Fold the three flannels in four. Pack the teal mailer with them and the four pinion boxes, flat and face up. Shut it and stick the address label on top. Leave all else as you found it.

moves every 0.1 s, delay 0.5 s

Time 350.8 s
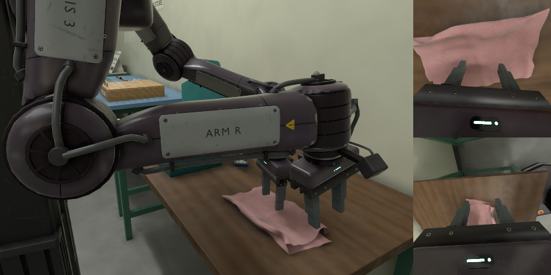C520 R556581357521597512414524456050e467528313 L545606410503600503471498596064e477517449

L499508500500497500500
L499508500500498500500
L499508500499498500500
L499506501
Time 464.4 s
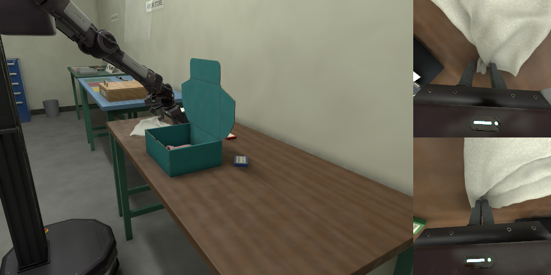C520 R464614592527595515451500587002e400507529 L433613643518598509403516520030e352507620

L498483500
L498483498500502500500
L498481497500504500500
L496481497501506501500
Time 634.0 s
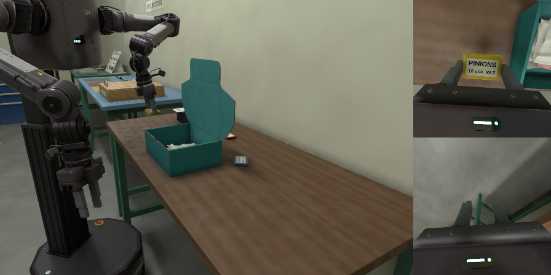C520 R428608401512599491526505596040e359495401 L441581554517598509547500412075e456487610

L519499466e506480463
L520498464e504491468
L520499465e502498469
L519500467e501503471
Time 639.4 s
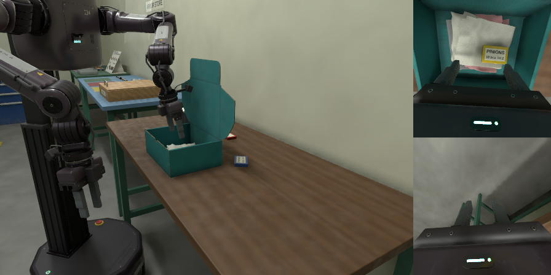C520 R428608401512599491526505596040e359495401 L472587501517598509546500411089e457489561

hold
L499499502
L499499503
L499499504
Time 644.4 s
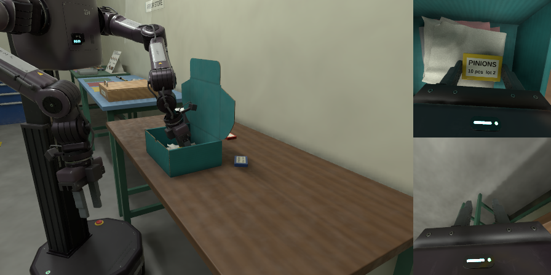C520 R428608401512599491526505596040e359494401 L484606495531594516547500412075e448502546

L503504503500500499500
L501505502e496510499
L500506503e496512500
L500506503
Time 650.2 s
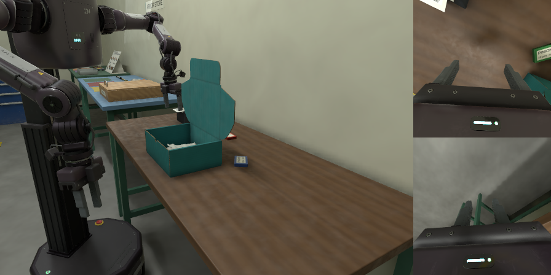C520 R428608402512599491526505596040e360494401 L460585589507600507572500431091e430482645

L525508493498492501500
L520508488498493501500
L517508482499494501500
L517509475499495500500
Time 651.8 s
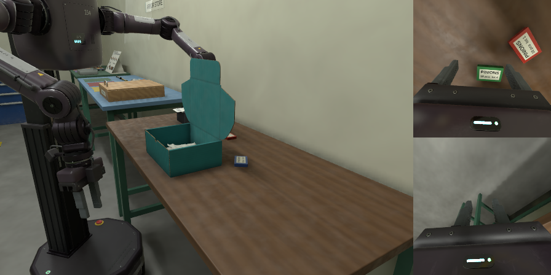C520 R428608401512599491526505596040e359495401 L500600571499600499593500463094e454490615

hold
hold
hold
L500503494
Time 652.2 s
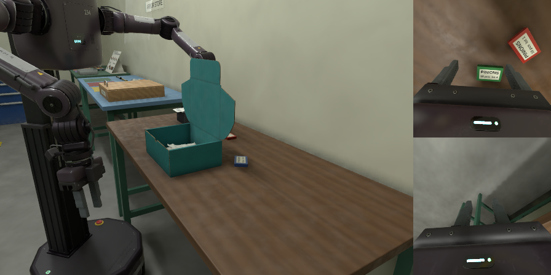C520 R428608401512599491526505596040e359495401 L500599571500600499593500463094e454490615

L501508486
L502511480499500500500
L503512479499499500500
L501513482
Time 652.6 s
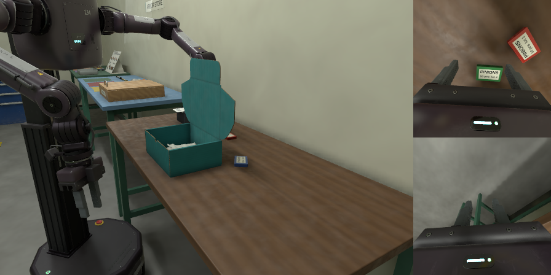C520 R428608401512599491526505596040e359495401 L500600571500600499593500463094e454490615

L500513486500500500497
L499513492
L499512496500500500497
L499511499
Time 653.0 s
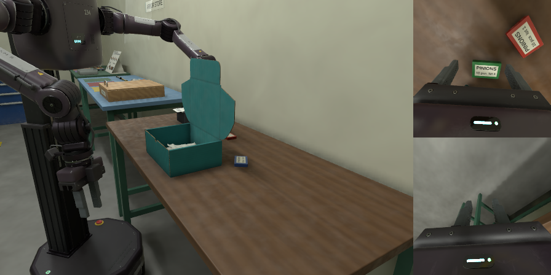C520 R428608401512599491526505596040e359495401 L501604564499600498593500463094e456492610

L499510499
L498510499499500500497
L499507500
L499503500
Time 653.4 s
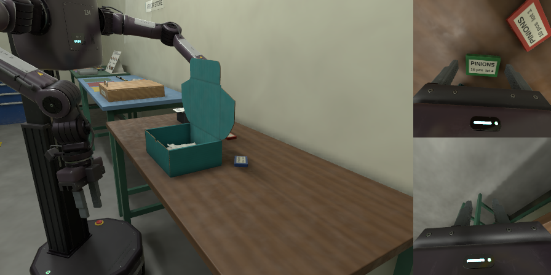C520 R428608401512599491526505596040e359495401 L502610559499600498593500463094e457497603

L499501501
hold
L499499502500500499497
L499499501500500499497
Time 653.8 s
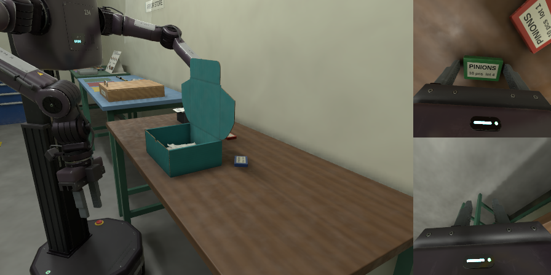C520 R428608401512599491526505596040e359495401 L502614558499600497593500463088e457500600

L499499501500500500497
hold
L499499501500500500497
hold
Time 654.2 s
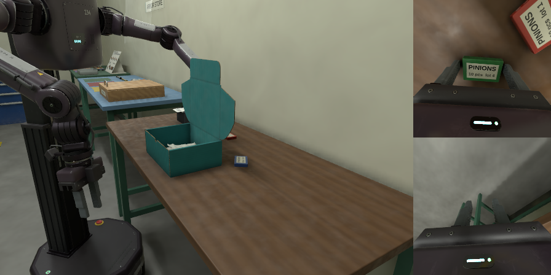C520 R428608401512599491526505596040e359495401 L502615557499600497593500463085e457501599

L499499501500500500497
hold
L499500501500500500497
hold
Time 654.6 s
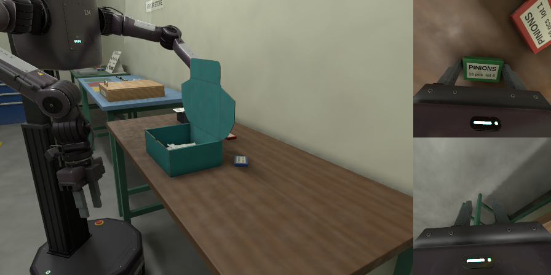C520 R428608401512599491526505596040e359495401 L502615557499600498593500463079e457501600

L499500501500500500497
hold
L499500501500500500497
L499500501500500500497
L499500501500500500497
L499499502500500500497
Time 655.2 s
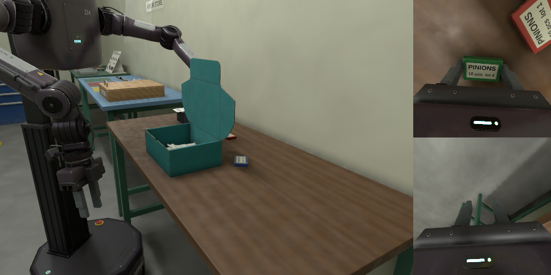C520 R428608401512599491526505596040e359495401 L502615557499600498593500463075e457501600

L500494504500500500497
L501487508500500500497
L500481511500500500497
L499478514500500500497
L496478520500500500497e497483517
L493479527499500500497
L489480533499500500497
L486481535500500500497
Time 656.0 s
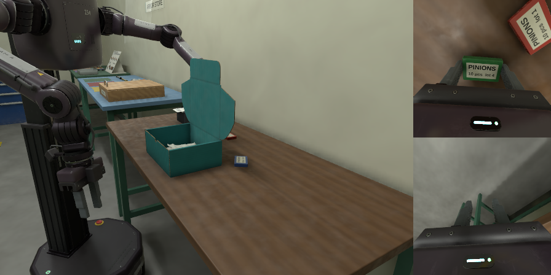C520 R428608401512599491526505596040e359495401 L502611560499600498593500463075e457499601

L483483533501502500497
L480486531501504500497
L479488529502506499497
L478489528503508499497
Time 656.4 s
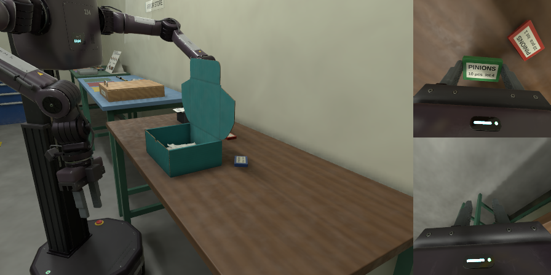C520 R428608401512599491526505596040e359495401 L500602569499600497593500463075e455492611

L477489524503510499497
L477489519503510499497
L474488514503510498497
L470487509503511498500
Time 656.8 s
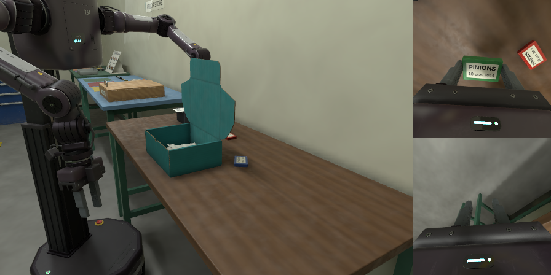C520 R428608402512599491526505596040e359495401 L493595584500600499591500459075e448487626

L464487503503512498500
L460488498503512498500e483497513
L459489493503511498500
L461490488503511498500
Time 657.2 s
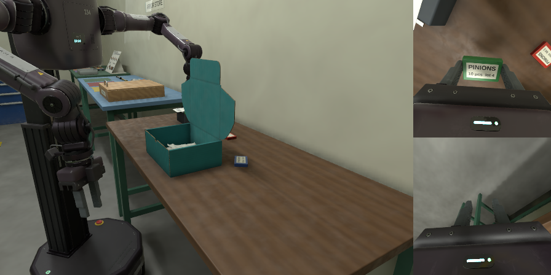C520 R428608402512599491526505596040e359495401 L483591593502600503584500446075e439484637

L465492482503510498500
L468492476502510498500
L470493470501510498500e524495483
L472494465501510498500
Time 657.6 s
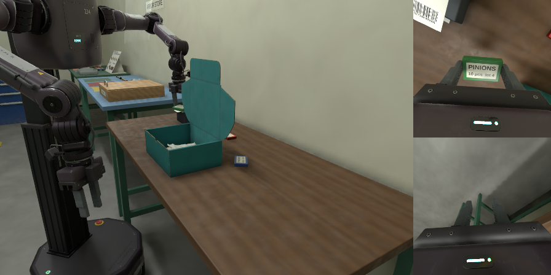C520 R428608402512599491526505596040e359494401 L467585594507600507573499432075e429483645

L476494461502509498500
L480494460501509499500
L488496462501507499500
L496497465501505499500e530496452
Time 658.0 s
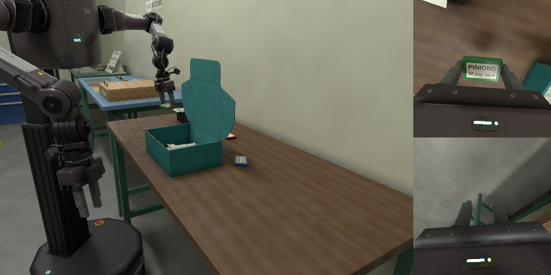C520 R428608402512599491526505596040e360494401 L452581585512599509561500421075e429483646

L504498465e524488451
L511499465500501499500e518485452
L516500461e514483449
L519499458500500499500e510488450
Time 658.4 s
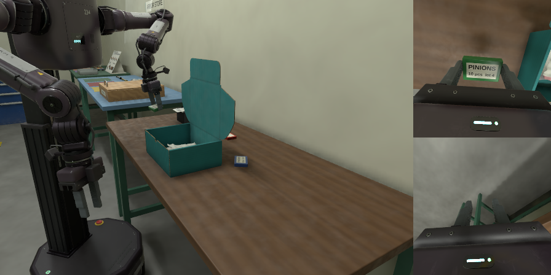C520 R428608401512599491526505596040e359495401 L442579568516598509550500413075e446481629

L521499458500500498500
L520500460500500498500
L521502463500500498500
L523505465501500498500
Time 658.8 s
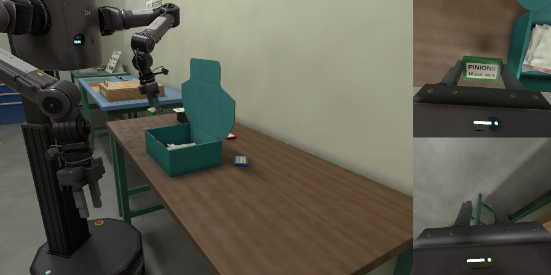C520 R428608401512599491526505596040e359495401 L445579552518598510547501412075e457477607

L524510467501500497500
L524514470501500497500
L521517478501500497500
L518517486501501496500
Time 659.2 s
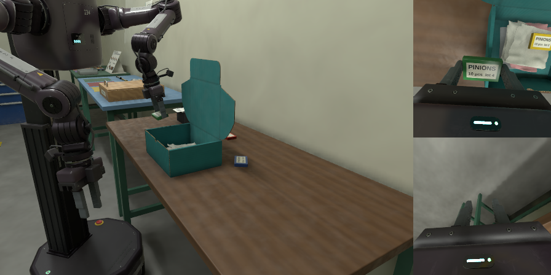C520 R428608401512599491526505596040e359495401 L454579532520597511547500412075e460474587

L514518496501501496500
L512519502501500496500
L511521506501500496500
L511522506501500496500
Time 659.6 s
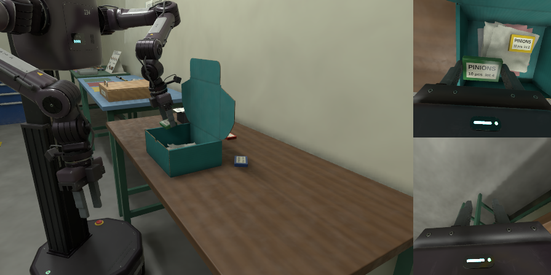C520 R428608401512599491526505596040e359495401 L465585518523596513547501412075e459478572

L510520506502500497500
L508517505501500498500
L505514504
L503512504
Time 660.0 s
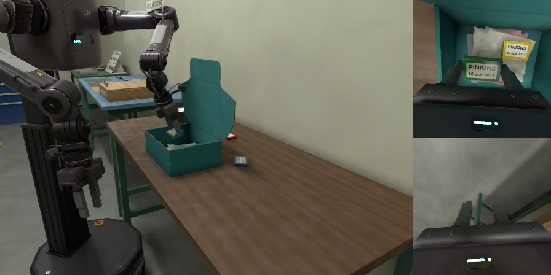C520 R428608401512599491526505596040e359495401 L472593516529595515547500412075e458484565

L503510504
L503509503
L503508502
L501508502
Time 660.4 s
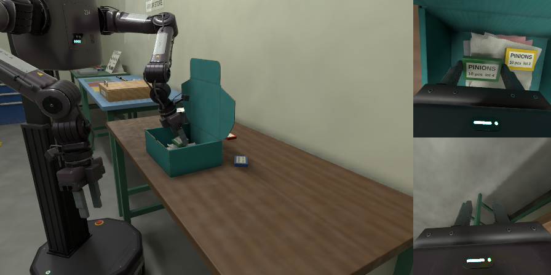C520 R428608401512599491526505596040e359495401 L476602517532593517547500412075e457490563

L501507502
L501505502e499509501
L500503502
hold
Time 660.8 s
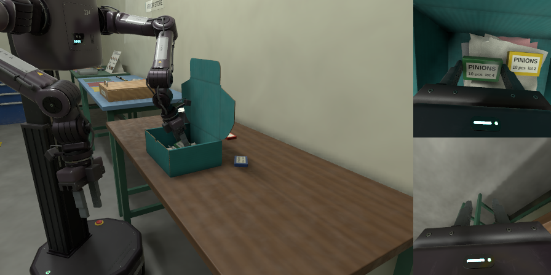C520 R428608401512599491526505596040e359495401 L478607518532593517547500412075e457493563

hold
hold
L499501501500500500510
L499501501500500500508
